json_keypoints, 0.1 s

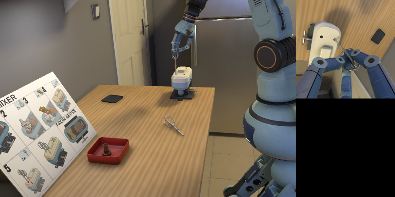R 324 -327 243, 38 4 -93, 87 -35 34, 0, tips 0 0 142, 9 0 146, -3 4 143. Base. Camera 327 1018 550, 10 -92 -37, -99 -8 -7
{"arm": {"points": [279.2, -331.1, 353.8, 315.8, -323.2, 239.4, 333.2, -330.3, 246.2], "thumb": [0.0, 0.3, 141.8], "index": [9.0, -0.3, 145.9], "middle": [-3.5, 4.4, 143.1]}, "base": [0.0, 0.0, 0.000]}

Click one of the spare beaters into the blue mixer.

{"arm": {"points": [279.1, -331.0, 344.8, 308.5, -320.2, 227.5, 340.5, -333.3, 240.0], "thumb": [0.0, 10.9, 134.7], "index": [-18.7, -9.9, 126.1], "middle": [14.7, -8.5, 127.6]}, "base": [-0.1, -0.1, 0.000]}
